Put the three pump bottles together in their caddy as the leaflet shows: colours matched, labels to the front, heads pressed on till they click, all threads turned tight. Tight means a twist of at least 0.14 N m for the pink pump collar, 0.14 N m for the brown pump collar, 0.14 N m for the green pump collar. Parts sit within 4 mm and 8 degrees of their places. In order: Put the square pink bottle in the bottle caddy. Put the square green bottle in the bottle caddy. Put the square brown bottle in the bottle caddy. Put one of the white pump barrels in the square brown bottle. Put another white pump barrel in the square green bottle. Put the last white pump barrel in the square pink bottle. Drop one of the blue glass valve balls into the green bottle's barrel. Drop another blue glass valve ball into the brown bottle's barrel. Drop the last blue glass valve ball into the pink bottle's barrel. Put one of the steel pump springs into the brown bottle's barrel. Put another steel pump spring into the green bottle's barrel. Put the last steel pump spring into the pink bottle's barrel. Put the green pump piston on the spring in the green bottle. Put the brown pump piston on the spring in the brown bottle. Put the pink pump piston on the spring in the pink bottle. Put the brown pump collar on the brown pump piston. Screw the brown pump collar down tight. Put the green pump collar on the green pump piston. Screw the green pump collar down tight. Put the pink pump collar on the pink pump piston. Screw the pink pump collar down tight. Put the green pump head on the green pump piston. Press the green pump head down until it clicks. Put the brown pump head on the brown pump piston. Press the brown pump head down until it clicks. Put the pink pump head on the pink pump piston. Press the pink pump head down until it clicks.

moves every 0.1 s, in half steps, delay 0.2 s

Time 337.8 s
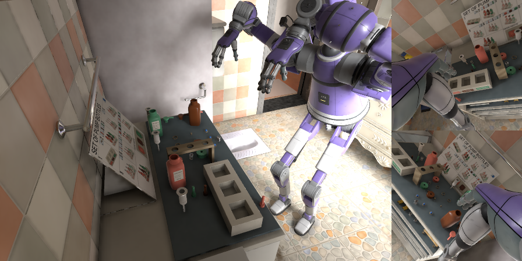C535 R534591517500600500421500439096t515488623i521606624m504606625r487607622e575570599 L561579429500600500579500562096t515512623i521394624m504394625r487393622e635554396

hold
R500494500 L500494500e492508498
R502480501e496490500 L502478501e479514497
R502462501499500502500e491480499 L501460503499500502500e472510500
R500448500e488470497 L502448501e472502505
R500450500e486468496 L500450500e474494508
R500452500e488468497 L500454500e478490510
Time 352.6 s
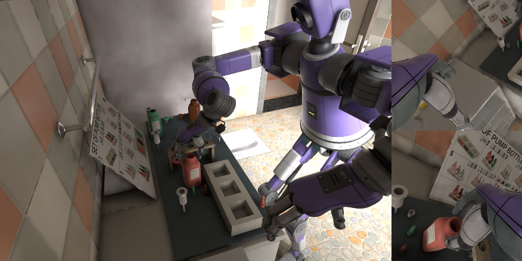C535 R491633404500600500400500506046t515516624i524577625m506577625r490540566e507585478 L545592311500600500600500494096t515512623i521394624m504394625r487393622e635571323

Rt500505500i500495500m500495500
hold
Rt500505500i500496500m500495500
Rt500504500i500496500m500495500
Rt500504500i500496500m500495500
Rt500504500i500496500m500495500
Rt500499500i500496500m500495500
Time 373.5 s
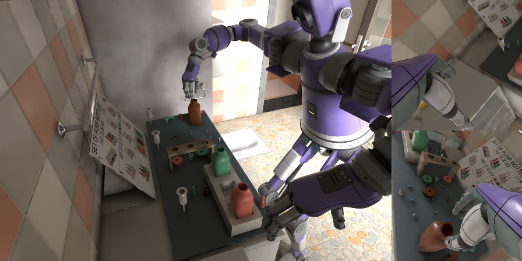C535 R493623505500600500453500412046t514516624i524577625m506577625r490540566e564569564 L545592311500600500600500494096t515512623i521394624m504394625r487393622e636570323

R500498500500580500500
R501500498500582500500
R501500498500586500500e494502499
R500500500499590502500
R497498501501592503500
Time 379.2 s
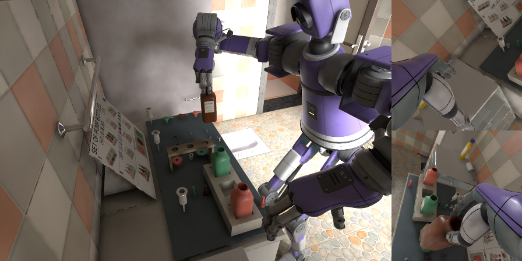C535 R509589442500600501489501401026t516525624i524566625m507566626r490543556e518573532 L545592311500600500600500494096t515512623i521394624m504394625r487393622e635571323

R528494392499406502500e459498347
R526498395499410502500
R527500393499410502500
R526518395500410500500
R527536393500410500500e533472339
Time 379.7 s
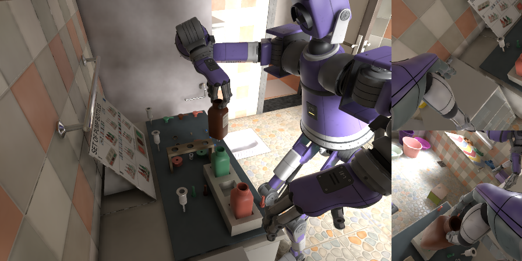C535 R516588413500600500569500427026t516525624i524566625m507566626r490543556e506574492 L545592311500600500600500494096t515512623i521394624m504394625r487393622e635571323

R524562407499422502500e539460373
R520586426498438503500e540478399
R510598455497460501500e529520434
R504594477497480501500e515540467
R500578493e502538492
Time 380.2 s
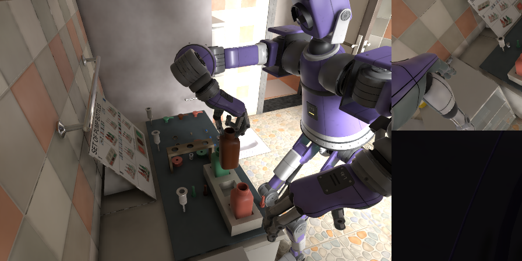C535 R523601388500600501600500493026t516525624i524566625m507566626r490543556e514569454 L545592311500600500600500494096t515512623i521394624m504394625r487393622e635571323

R499554497499498502500
R500528500
R500510500
Rt503522493i498490497
hold
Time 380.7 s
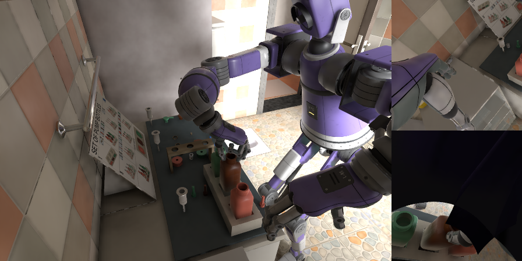C535 R524618385500600500600500503026t516525624i524566625m507566626r490543556e516577450 L545592311500600500600500494096t515512623i521394624m504394625r487393622e635571323

hold
R502500501498502499500
R502502501496504500500
R500506500
R499508502498502499500
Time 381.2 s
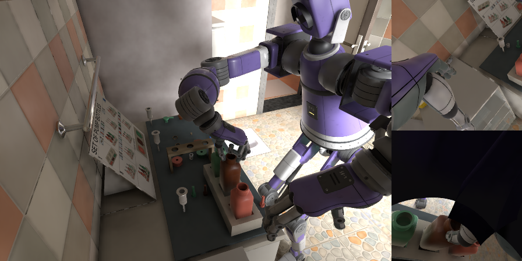C535 R524619385500600499600500502026t517525624i524567625m507566626r490543556e516577451 L545592311500600500600500494096t515512623i521394624m504394625r487393622e636571323

R500510500
R500512500
R500512500
R500512500
R500512500
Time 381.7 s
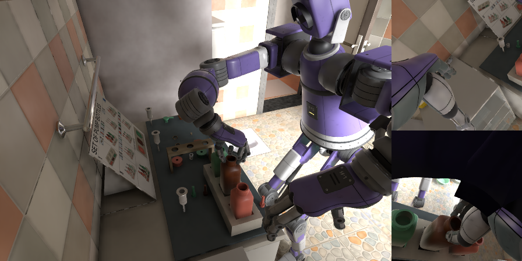C535 R524621385501600497600499500026t517525624i524567625m507566626r490543556e515579452 L545592311500600500600500494096t515512623i521394624m504394625r487393622e636571323

R500512500
R500510500
R500510500t500522493
R500512500
R500512500
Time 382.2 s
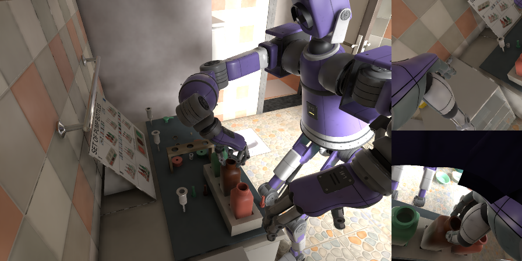C535 R524624385501600497600499500026t517525624i524567625m507566626r490543556e515581452 L545592311500600500600500494096t515512623i521394624m504394625r487393622e636571323

R500512500
R500510500
R500510500
R500510500
R500512500
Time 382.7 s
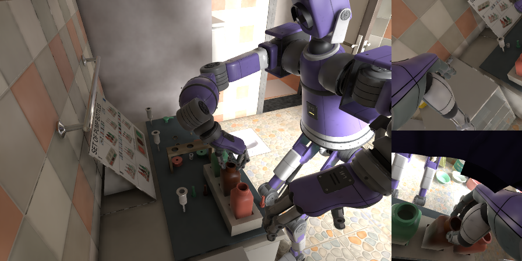C535 R524627385501600497600499500026t516525624i524567625m507567626r490543556e515583452 L545592311500600500600500494096t515512623i521394624m504394625r487393622e636571323

R500508500
R500500500
hold
hold
hold
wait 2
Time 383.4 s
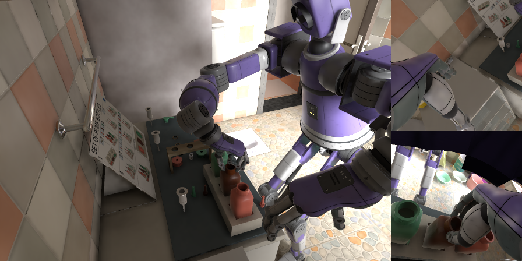C535 R524629385501600497600499500026t516525624i524566625m507566626r490543556e515583452 L545592311500600500600500494096t515512623i521394624m504394625r487393622e636571323

Rt502521494
Rt501510498i499495499m499495498
R500500500500498500500t499500500i500501500m500500501
Rt500499500m500501500
R500500500500500500500t500499500i500502500m501502500
Rt500499500i500502500m500502500
R500498500t500497500i500503500m500503500
R498478499500502500500t500493500i500507500m500509499r500498504
R492456498500508500500t499495500m500507499r500499505
R471448490500532500500r500499505
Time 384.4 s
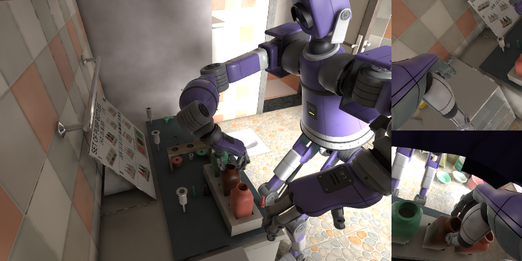C535 R524629385501600497600499501033t516522624i524570625m507570626r490543556e515583452 L545592311500600500600500494096t515512623i521394624m504394625r487393622e636571323

R447454483502556501500r500499506
R430480478502576501500
R423504474500586500500r500499503e483496537
R418516473501590498500e485500533
R417518475500590500500r500500501e486504529
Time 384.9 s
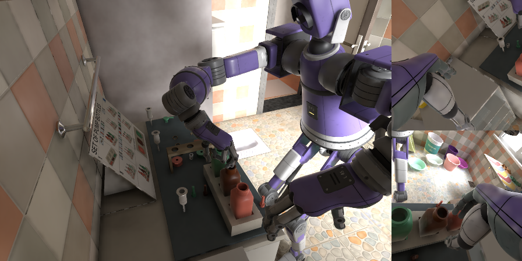C535 R512619381499600498590500456044t515517624i524576625m507577625r490540565e513579455 L545592311500600500600500494096t515512623i521394624m504394625r487393622e636571323

R418520473500588500500e489502526
R420524474500588500500e492500518
R432534477500574500500e497504510
R448544482499556502500
R471546490499532502500
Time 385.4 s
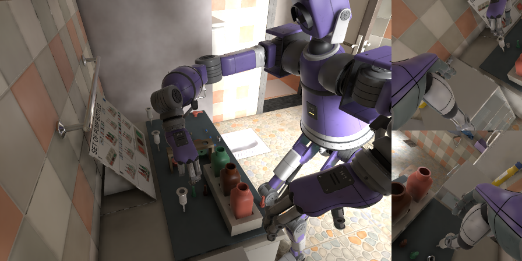C535 R492623374500600500538500407045t515517624i524576625m507577625r490540566e510579462 L545592311500600500600500494096t515512623i521394624m504394625r487393622e635571323

R490538497499514502500
R500524500
hold
hold
hold
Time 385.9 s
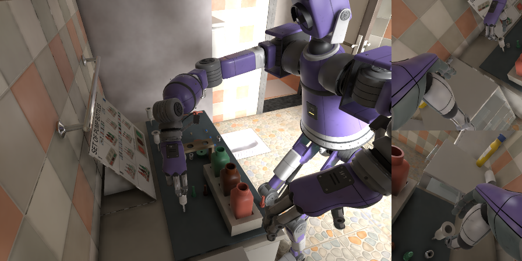C535 R485633372500600500511500401045t515517624i524576625m507577625r490540566e511582462 L545592311500600500600500494096t515512623i521394624m504394625r487393622e635571323

R500520500
R498538499
R498542499
R499534497
R501526498
R500518500
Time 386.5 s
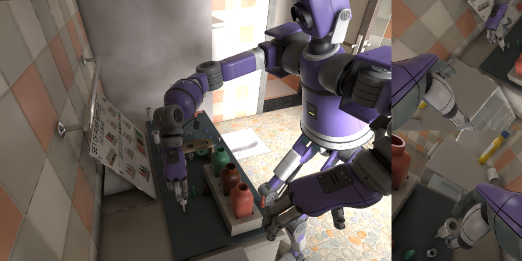C535 R485639372500600500511500401045t515517624i524576625m507577625r490540566e511585462 L545592311500600500600500494096t515512623i521394624m504394625r487393622e635571323

hold
hold
hold
R500500500t500505500i500495500m500495500
hold
Rt500505500i500495500m500495500
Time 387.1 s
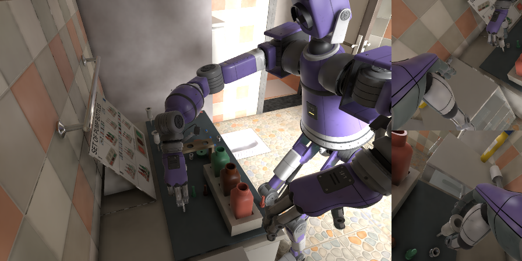C535 R485643372500600500511500401045t515517624i524576625m507577625r490540566e512588461 L545592311500600500600500494096t515512623i521394624m504394625r487393622e635571323

Rt500505500i500495500m500495500
Rt500504500i500496500m500495500
Rt500505500i500495500m500495500
Rt500505500i500495500m500495500
Rt500505500i500495500m500495500
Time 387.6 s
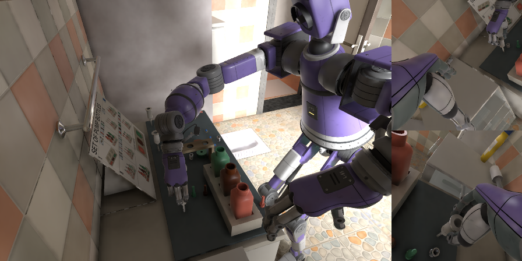C535 R485643372500600500511500401029t515524625i524568625m507568625r490540566e512588461 L545592311500600500600500494096t515512623i521394624m504394625r487393622e635571323

Rt500505500i500495500m500495500
Rt500500499i499497500m500495500
Rt500504499i499499499m500499499
Rt501509498i499498499m499498499r500500498
Rt501514497i499496499m499497498r500500497
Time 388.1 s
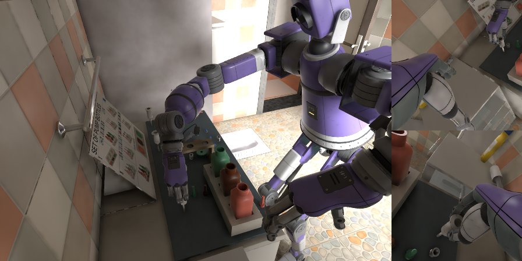C535 R485643372500600500511500401019t515529625i524562626m507562626r490540566e512588461 L545592311500600500600500494096t515512623i521394624m504394625r487393622e635571323

Rt501512497i499495499m500495498r500500497
R500492500i499492498m500493497r500500497
R502480501r500500497
R505458503500504500500r500500497
R511434504500508500500i499494498m500494498r500501497e486458524
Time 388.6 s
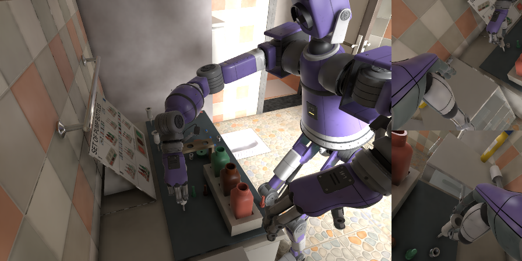C535 R485643372500600500511500401017t515531624i524563626m506563625r490540563e512588461 L545592311500600500600500494096t515512623i521394624m504394625r487393622e635571323

R525414508500520500500e481440540
R547402515498536499500r500501497e480426555
R566406522498548499500
R575418525498556499500
R582430527498562499500r500501499
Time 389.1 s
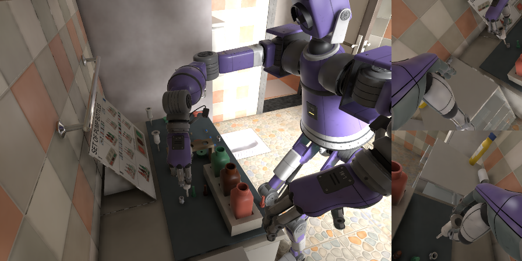C535 R489627373499600500500500400017t515530624i524562625m506562625r490541558e508575470 L545592311500600500600500494096t515512623i521394624m504394625r487393622e636571323

R590432529498568499500
R594436529498572499500
R591450530497570501500e524430467
R576472524499558502500
R546504513501534498500
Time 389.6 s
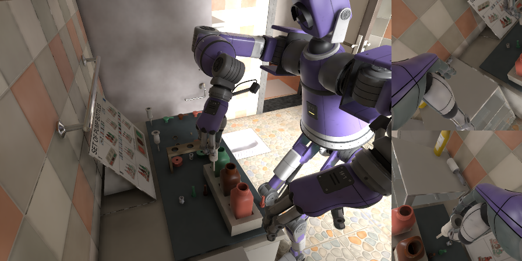C535 R513604381498600498441497419017t515530624i524562625m507562625r490543556e509555476 L545592311500600500600500494096t515512623i521394624m504394625r487393622e636571323

R519524504502514497500
R503520502
hold
hold
hold
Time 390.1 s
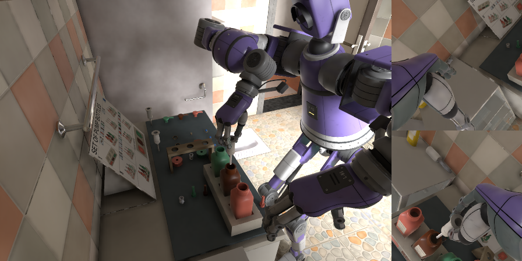C535 R523604385497600498421496439017t515530624i524562625m507562625r490543556e512550470 L545592311500600500600500494096t515512623i521394624m504394625r487393622e635571323

R503520499499500502500
R504540500497500505500
R504554500
R500558500
R500550500e497520494
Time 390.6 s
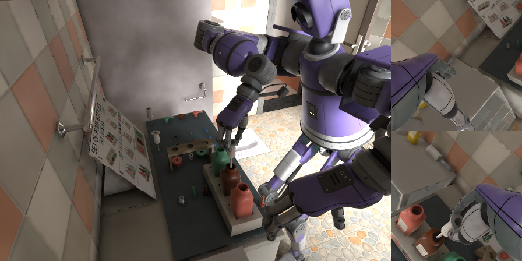C535 R524608385496600497421495439017t515530624i524562625m507562625r490543556e511552469 L545592311500600500600500494096t515512623i521394624m504394625r487393622e635571323

R500538500e500512493
R500528500e499516495
R500528500e498518496
R500526500
R500526500
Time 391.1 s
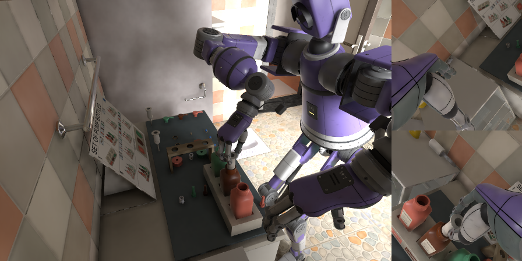C535 R524620385495600497421494439017t515530624i524562625m507562625r490543556e510558467 L545592311500600500600500494096t515512623i521394624m504394625r487393622e636571323

hold
R500504500
hold
hold
R500500500t501506499i499497499m500497499
Rt500501500i500499500m500499500
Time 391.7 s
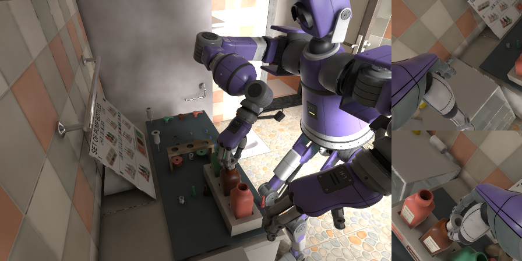C535 R524625385495600497421494439017t515530624i524562625m507562625r490543556e510561467 L545592311500600500600500494096t515512623i521394624m504394625r487393622e636571323

Rt500499500i500501500m500501500
Rt500499500i500502500m500502500
Rt500498500i500502500m500502500
Rt500497500i500503500m500503500
Rt500492500i500508500m500509500r500499504
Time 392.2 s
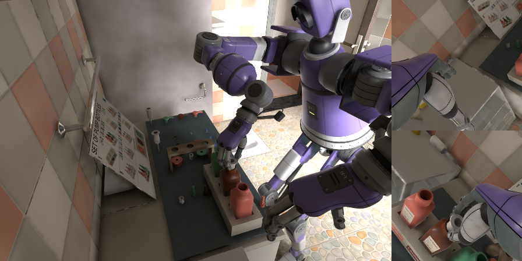C535 R524625385495600497421494439021t515528625i524564626m507564626r490543556e510561467 L545592311500600500600500494096t515512623i521394624m504394625r487393622e636571323

Rt500490500i500511500m500511500r500499505
Rr500499505
R499496502r500499505
R494476506500502500500r500499505
R484458516500508500500
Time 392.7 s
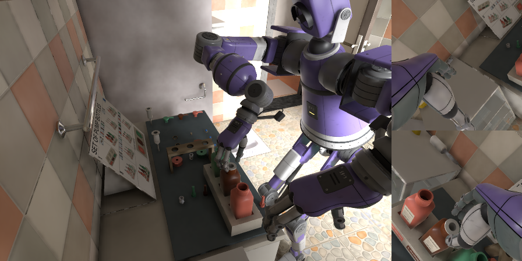C535 R524625385495600497421494439041t515519625i524575626m507575626r490541561e510561467 L545592311500600500600500494096t515512623i521394624m504394625r487393622e636571323

R455466541501522498500
R426484568501538498500e490490557
R409500586501546498500e488496572
R406508591501548498500e491502571
R403512592501550498500e494506570
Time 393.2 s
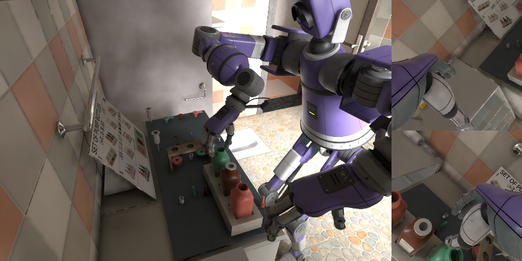C535 R512618396495600498410495456044t515517625i524576626m507576626r490540566e508557475 L545592311500600500600500494096t515512623i521394624m504394625r487393622e636571323

R403512592501550498500e497510565
R402512593501550498500e500510560
R403512592501548498500e502512557
R399510594501550498500e503514550
R403512592501550498500e504512541
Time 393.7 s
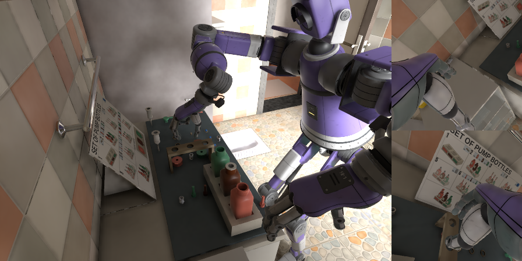C535 R486621421497600500400497501044t515517625i524576626m507576626r490540566e507559494 L545592311500600500600500494096t515512623i521394624m504394625r487393622e635571323

R403512592501550498500e504510530
R404512590500548500500e503510523
R417524579500542500500
R436538562500534500500
R464540534500520500500
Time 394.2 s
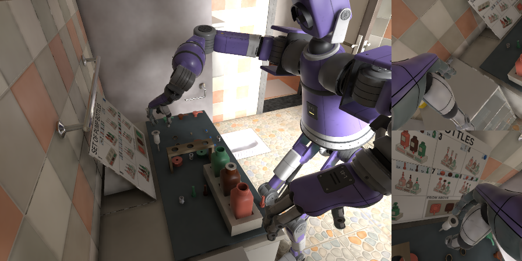C535 R460625445500600500410500544044t515517625i524576626m507576626r490540566e508562504 L545592311500600500600500494096t515512623i521394624m504394625r487393622e636571323

R485538514
R497522501
hold
hold
hold
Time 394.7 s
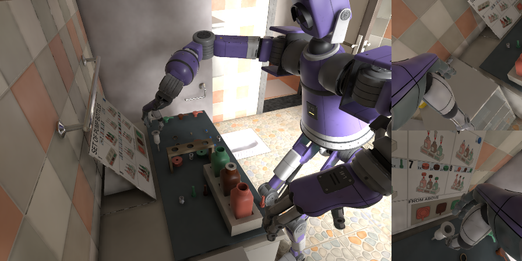C535 R453633452500600500417500555044t515517625i524576626m507576626r490540566e507568504 L545592311500600500600500494096t515512623i521394624m504394625r487393622e636571323

R500520500
R498538499
R498542499
R500534500e499512495
R500526500e499506495
R501518498
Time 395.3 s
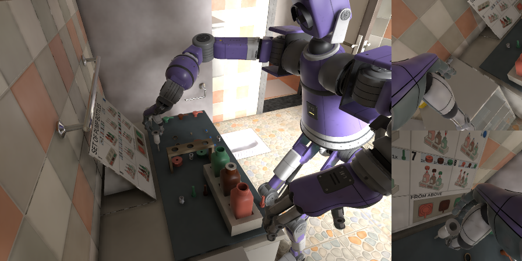C535 R453639452500600500417500555044t515517625i524576626m507576626r490540566e507571503 L545592311500600500600500494096t515512623i521394624m504394625r487393622e635571323

hold
hold
hold
Rt500506500i500494500m500494500
hold
Rt500506500i500494500m500494500
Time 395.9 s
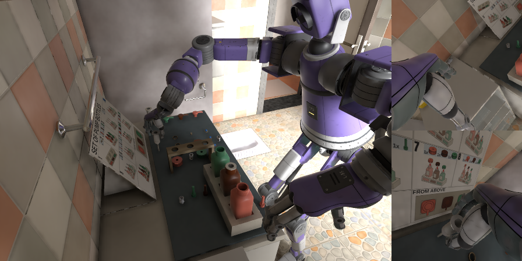C535 R453643452500600500416500555044t515517625i524576626m507576626r490540566e507572502 L545592311500600500600500494096t515512623i521394624m504394625r487393622e635571323

Rt500506500i500494500m500494500
Rt500505500i500494500m500494500
Rt500505500i500494500m500494500
Rt500506500i500494500m500494500
Rt500506500i500494500m500494500
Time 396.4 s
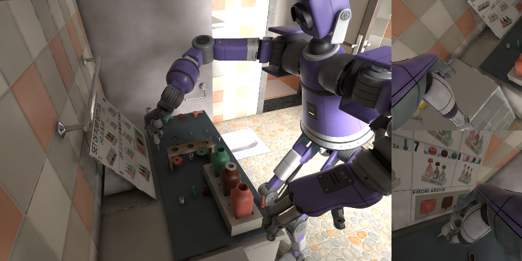C535 R453643452500600500416500555025t515526625i524566626m507566626r490540566e507572502 L545592311500600500600500494096t515512623i521394624m504394625r487393622e635571323

Rt500500499m500499499
Rt501506498i499497499m499496498
Rt501511497i499496498m499495497r500500498
Rt501515496i499495498m500494497r500500497
R500494500r500500497
